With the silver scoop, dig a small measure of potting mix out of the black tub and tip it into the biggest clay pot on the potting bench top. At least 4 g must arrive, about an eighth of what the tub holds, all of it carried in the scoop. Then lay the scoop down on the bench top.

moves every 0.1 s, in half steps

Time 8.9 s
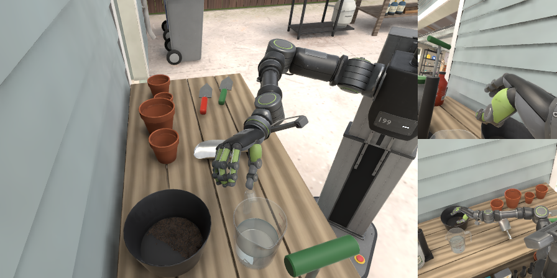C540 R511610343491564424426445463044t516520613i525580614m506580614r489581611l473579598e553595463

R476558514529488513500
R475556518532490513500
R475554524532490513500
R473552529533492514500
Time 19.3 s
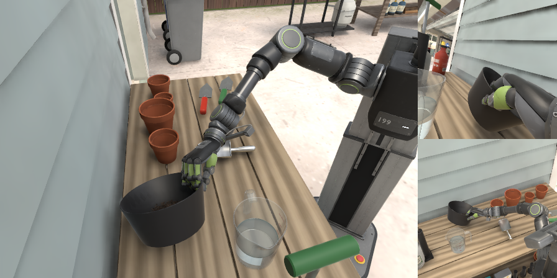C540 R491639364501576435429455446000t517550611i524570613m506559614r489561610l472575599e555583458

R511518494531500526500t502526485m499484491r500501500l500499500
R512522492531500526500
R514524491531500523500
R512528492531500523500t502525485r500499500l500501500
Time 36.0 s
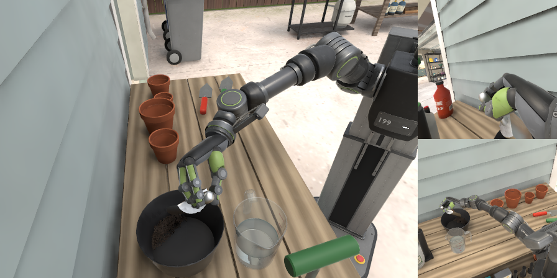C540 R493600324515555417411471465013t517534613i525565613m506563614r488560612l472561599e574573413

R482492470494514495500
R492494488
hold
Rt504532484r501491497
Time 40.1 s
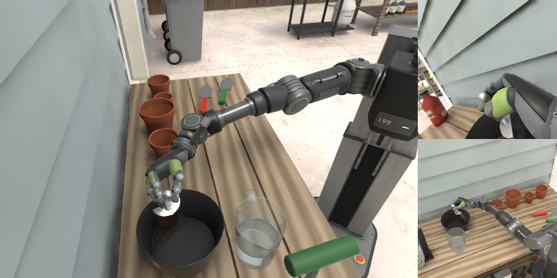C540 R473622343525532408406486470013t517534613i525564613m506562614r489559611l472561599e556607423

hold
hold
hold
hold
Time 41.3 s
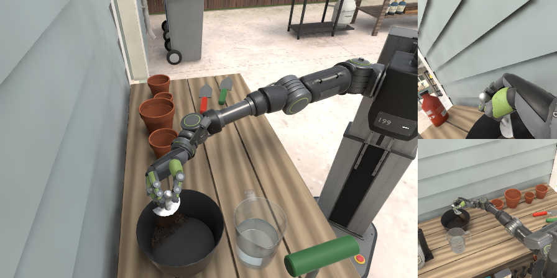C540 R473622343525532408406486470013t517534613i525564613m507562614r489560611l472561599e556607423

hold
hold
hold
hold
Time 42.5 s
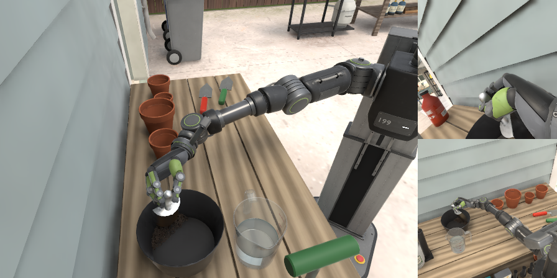C540 R473622343525532408406486470013t517534613i525564613m507562614r489560611l472561599e556607423

Rt503530486
hold
hold
hold
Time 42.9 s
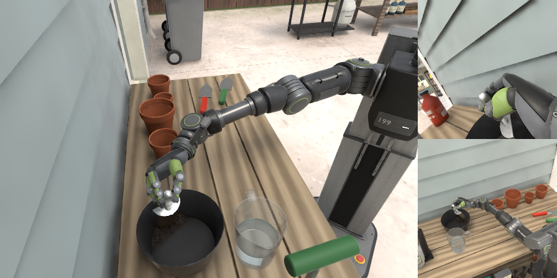C540 R473622343525532408406486470013t517534613i525564613m507562614r489560611l472561599e556607423

hold
hold
hold
hold
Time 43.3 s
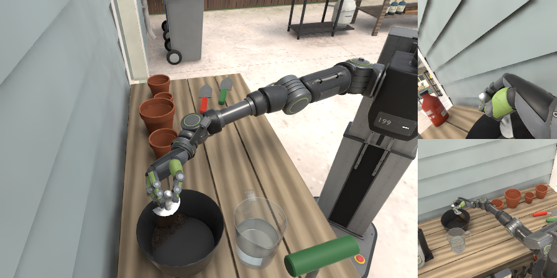C540 R473622343525532408406486470013t517534613i525564613m507562614r489560611l472561599e556607423

hold
hold
hold
hold
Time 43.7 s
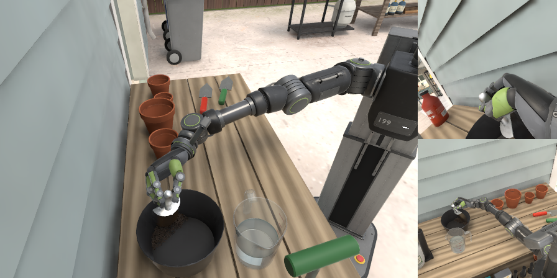C540 R473622343525532408406486470013t517534613i525564613m507562614r489560611l472561599e556607423

hold
hold
hold
hold
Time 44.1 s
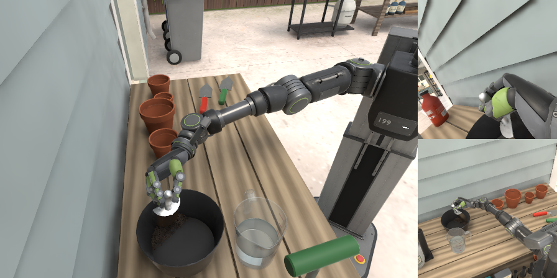C540 R473622343525532408406486470013t517534613i525564613m507562614r489560611l472561599e556607423

hold
hold
R507498498503500503500
R511500491507500507500
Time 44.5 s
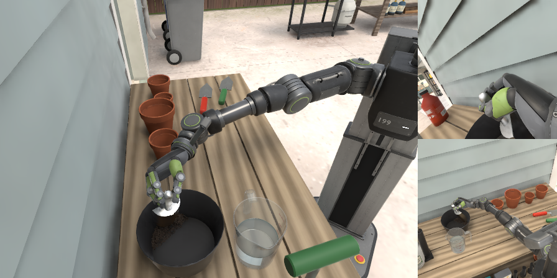C540 R473622342524533409406485470013t517534613i525564613m507562614r489560611l472561599e556606423

R515504484512500511500
R518506481515500511500
R518508481516500512500
R518508481516500512500
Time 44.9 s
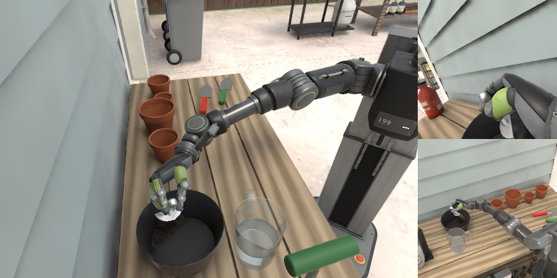C540 R475624338521544413407481468012t517535613i525564613m507562614r489559611l472561599e558601420

R518510481516500512500
R516510482515500511500
R516510482515500511500
R515510484515500511500
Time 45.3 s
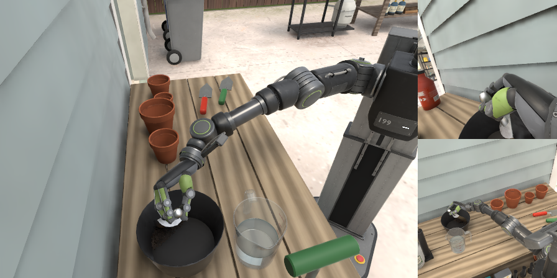C540 R478627334517554418409478466012t517535613i525564613m507562614r489559611l472561599e560598416

R515510484515500511500t502530486i499486496r500491496
R515510484515500511500
R515512484515500511500
R514514485515500511500
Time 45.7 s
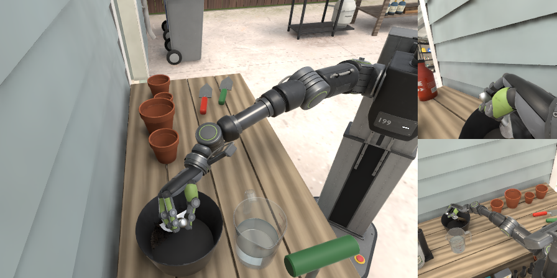C540 R480630331513563424411475463012t516534613i526564613m507562614r489559611l472561599e563596413

R514514485516500512500
R515514487516500512500
R515514484516500512500
R515514484516500512500
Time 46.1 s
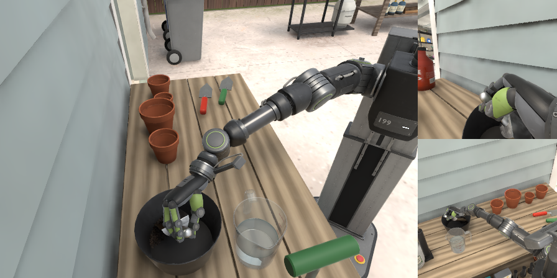C540 R482634328508572431413472460012t516534613i526564613m507562614r489559611l472561599e565596410

R514514485518500513500
R514514485518500513500
R515514484520500513500
R516516482522500515500
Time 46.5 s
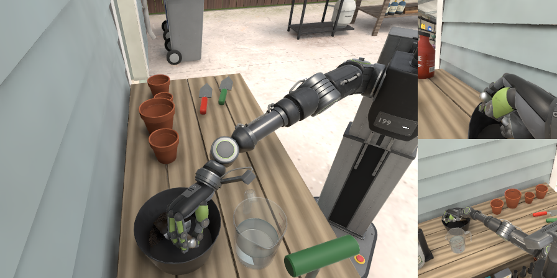C540 R484638324501581442415470457012t516534613i526564613m507562614r489559611l472561599e568597407

R516514482525500517500
R518512481529500521500
R523502481531498523500
R529490480529496524500
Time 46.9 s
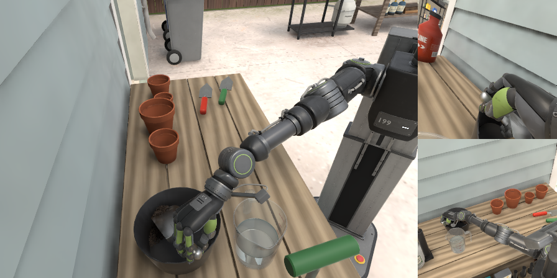C540 R487641321489590459420467449012t516534613i526564613m507562614r489560611l472561599e572600402

R536474482529494524500
R540464483529490524500
R544458491529486524500e551472471
R543462501526484524500t504530486m499494498r499492497
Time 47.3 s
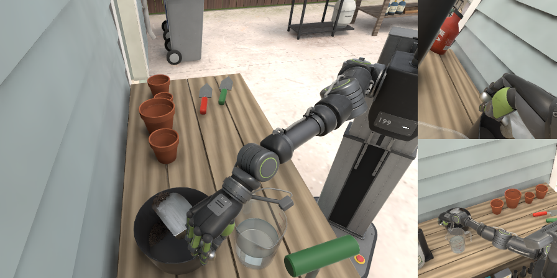C540 R495634318475594476431465437012t516534613i526564613m507562614r489560611l472561599e581595397

R543464507524482525500
R542470514522480523500
R539476522522478523500
R535482527521476522500e529436516
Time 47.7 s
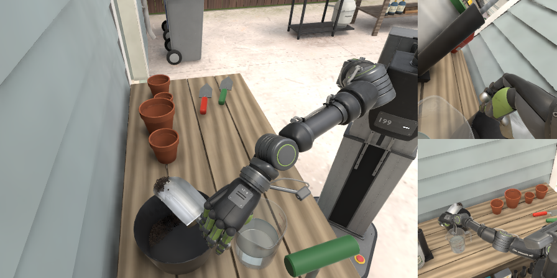C540 R502629322462592485447466423012t516534613i526564613m506562614r489560611l472561599e592585394

R531488526518478519500e511438524
R523492519512484514500e500450527
R515496511507492507500
R507496504503496503500
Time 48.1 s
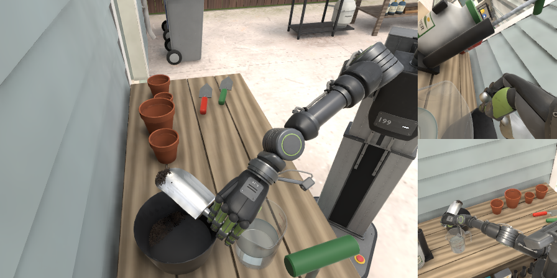C540 R505628325456589488457467416012t516534613i526564613m506562614r489560611l472561599e593575399

hold
hold
hold
hold
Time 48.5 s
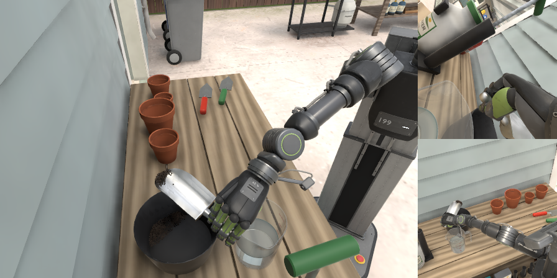C540 R505628325457589488457468416012t516534613i526564613m506562614r489560611l472561599e593575399

hold
R503496503
R504496504
hold
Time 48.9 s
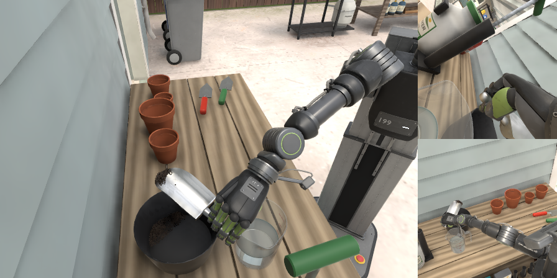C540 R506628325457589488457468416012t516534613i526564613m506562614r489560611l472561599e593574399

hold
hold
R503498500i498485495
hold
hold
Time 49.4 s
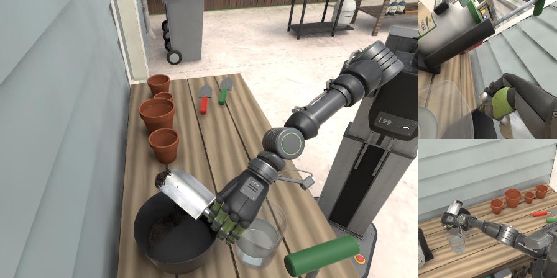C540 R505628325457589488457468416012t516535613i526563613m506562614r489560611l472561599e593574399

hold
hold
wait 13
Rt505530486m500494497r500491496
hold
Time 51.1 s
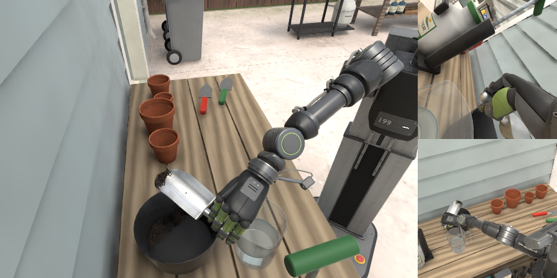C540 R506628325457589488457468416011t516535613i526563613m506562614r489559611l472561599e593574399

hold
hold
Ri497486496m500495498r499493497
hold
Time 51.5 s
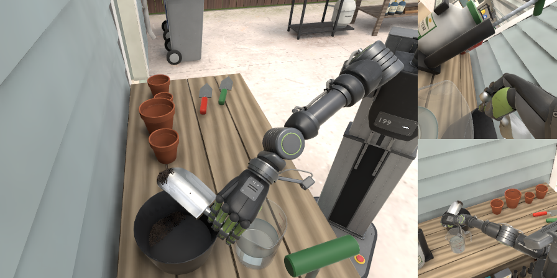C540 R506628325457589488457468416011t517535613i525563613m506561613r489558610l472561599e593574399

hold
hold
hold
Rr500495498
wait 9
Rt503530486
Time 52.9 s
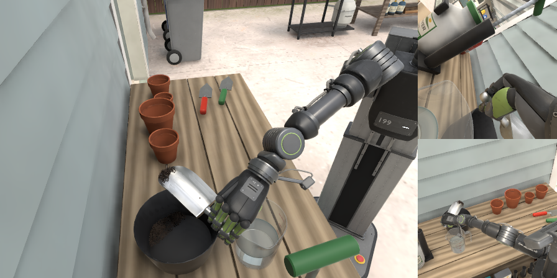C540 R506628325457589488457468416012t517534613i524564613m507561613r488558610l472561599e593574399

hold
hold
hold
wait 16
R496496510499504501500
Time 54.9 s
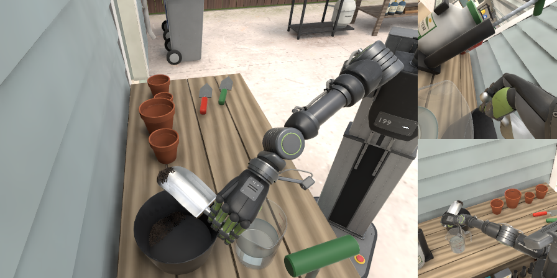C540 R505628325457589488457467416012t516534613i524564613m507561614r488558610l472561599e593574399

R488494525497506500500
R475490545494510500500
R462488562490516499500
R455488573490518499500
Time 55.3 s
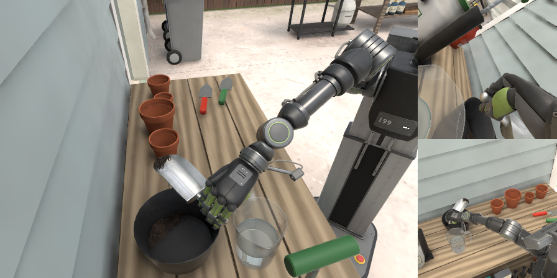C540 R499626335456589487450463422012t516534613i524564613m507561614r488559610l472561599e589569405

R452490578490520499500
R452490581489520498500
R451488586487522499500
R449486591487522499500
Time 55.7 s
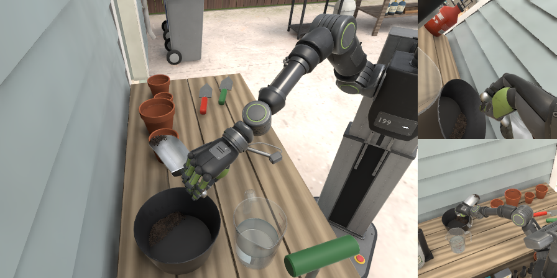C540 R488624351455588486438458434012t516534613i524564613m507561614r488558610l472561599e574564425

R447486593487522499500
R447488596486524498500
R447490598486524498500
R447490598487524499500e475514572
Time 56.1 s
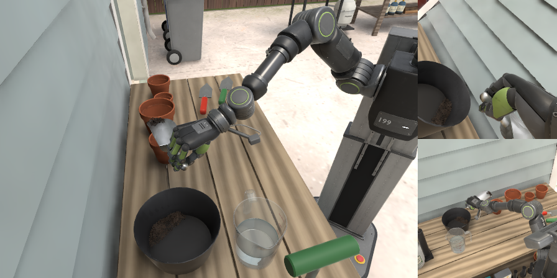C540 R476622371454587484428453449012t516534613i524564613m507561614r488558610l472561599e568564441

R447488598487524499500t503530486i500484495r501495498e480516566
R449490600487524499500e487516559
R450490601487524499500e492514550
R454490594487522499500i498486496e493514543
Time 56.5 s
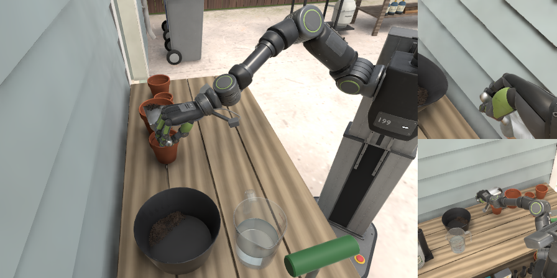C540 R465621392452586483420450467011t515535613i526562613m507562614r489560610l472561599e564568454

R458490587489520500500e494512536
R469494566492516500500
R479494546494512500500
R491496524
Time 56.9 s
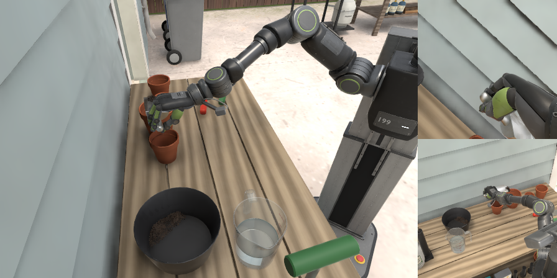C540 R459620404451586483417448479012t515534613i525563613m507562614r489560610l472561599e564570459

hold
hold
hold
Rt505530486
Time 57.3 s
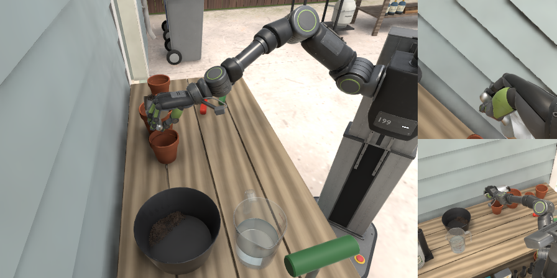C540 R458620405451586483417448479012t515534613i525563613m507562614r489560610l472561599e564570460

hold
R503498497
hold
hold
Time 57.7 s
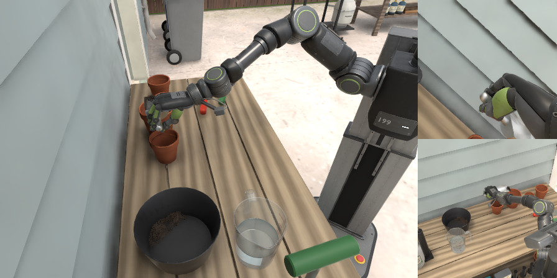C540 R458620404451586483417448479012t515534613i525563613m507562614r489560610l472561599e563570460

hold
R502492504497502500500
R499486507491504498500
R492478514484506496500t506530486r499494498
R490472520477506495500
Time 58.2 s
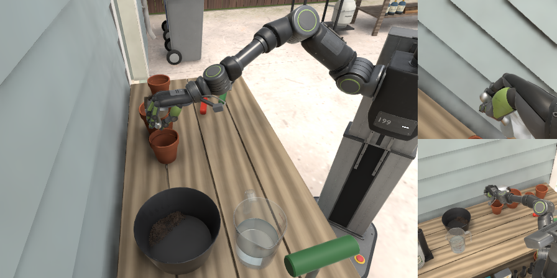C540 R457618406452585479416448484012t515534613i525563613m507562614r489560610l472561599e564570460

R486466527470508494500
R483462530466510493500
R481460532464512492500
R481462532464512492500
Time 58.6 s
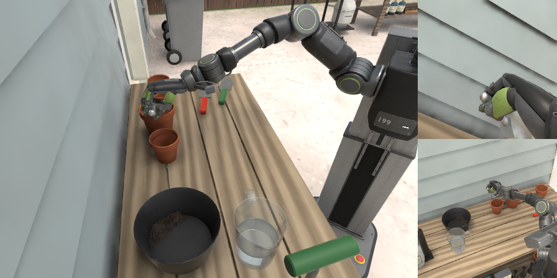C540 R453611411454581462413451501012t516534613i525563613m507562614r488559610l472561599e565569462

R480464536466512493500
R479466540466514496500
R478464542466516496500e503490459
R478468545464516494500e498492452
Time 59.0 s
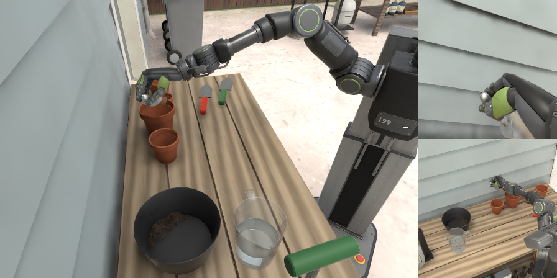C540 R448605419454571447412458521012t516534613i525563613m507561614r488559610l472561599e566567457

R478466542466514496500e494500462
R479470543466514496500e488510489
R479474549466514496500e489514503
R484478553466514496500
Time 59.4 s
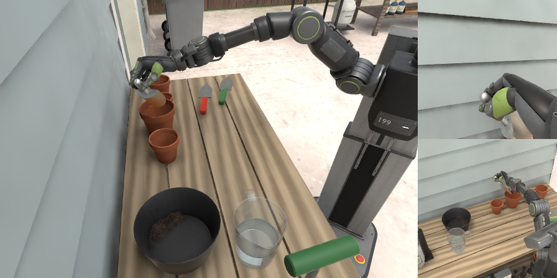C540 R443598428450558436413469539012t516534613i525563613m507561614r488559610l472561599e564567453

R490482556466514499500e494510527
R495484558463514502500e498508531
R500488559463514502500e500506527
R501492561465514503500e499504516
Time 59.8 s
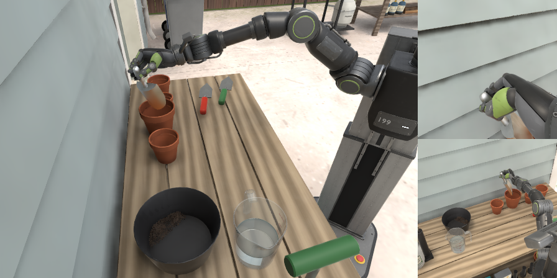C540 R441595439444541428417482553012t516534613i525563613m507561614r488559610l472561599e564569458

R501492561465514503500e497504506
R501492561463514504500e496506499
R501492561463514504500e493508496
R502492559465514503500e493508496
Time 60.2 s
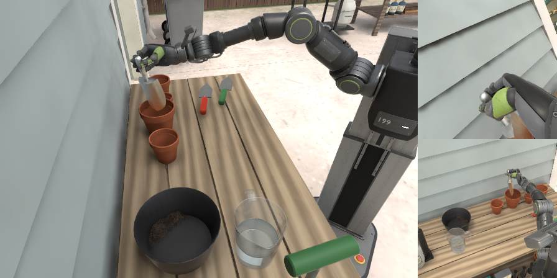C540 R440593452436520426423495564012t516534613i525563613m507561614r488559610l472561599e564569459

R505496556466514504500e494508497
R509500555466512507500e494508500
R518506552465512511500e496506499
R526514548467512516500e494504497
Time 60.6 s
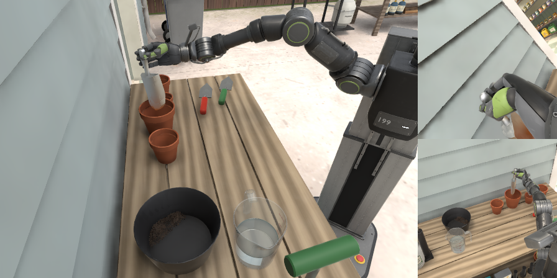C540 R442593464430498429429509570012t516534613i525563613m507561614r488559610l472561599e563570458

R533520547467512518500e497504503
R536522547468512520500
R537524545468512520500
R537524545468512520500
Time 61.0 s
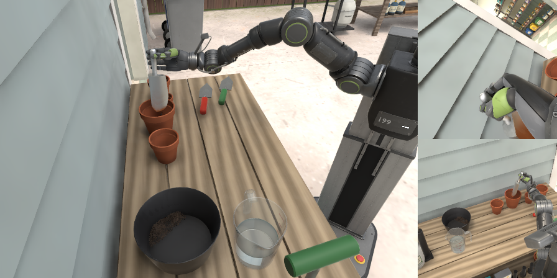C540 R448597474426474439434516573011t515535613i525563613m507561613r488559610l472561599e563571460

R536524544468512520500
R534522542470512521500t508528487i498484495m499497499l500497500
R531522537472510518500e499522540
R525518532479508514500e505520545
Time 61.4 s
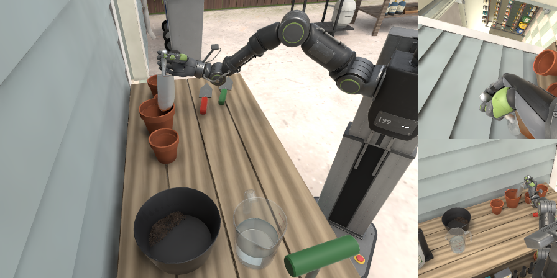C540 R455602483426451453437523574009t516536613i524563613m506559613r488557609l472559599e562574466

R518510519486506509500t507529486m500498499r501498499l500501500e506514535
R512504511492502506500e501510520
R506500503e500506508
R503500500500500500500
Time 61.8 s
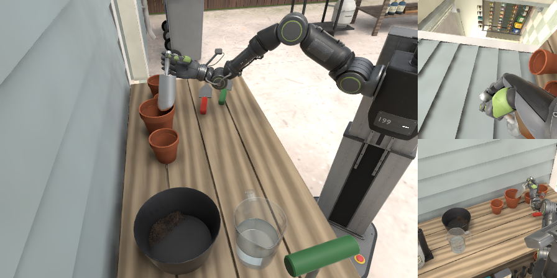C540 R457603487428444458438526574010t516536613i523563613m506559613r489557609l472560599e563576471

hold
hold
R497490494503498497500
R491482489507498493500e499488483
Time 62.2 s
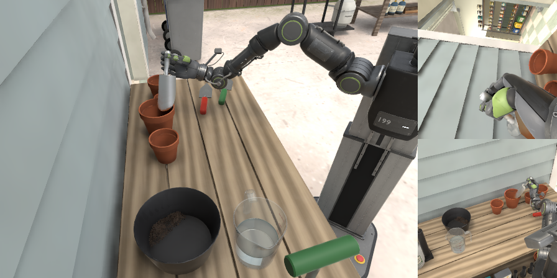C540 R456603486427446458438526574010t516536613i523564613m506559613r489557609l472560599e563576471

R484468482514496488500e498480463
R476458473521494484500e499474450
R467446465525492479500t505529486m500499500r499499500e502474453
R463440460526490475500e504478455
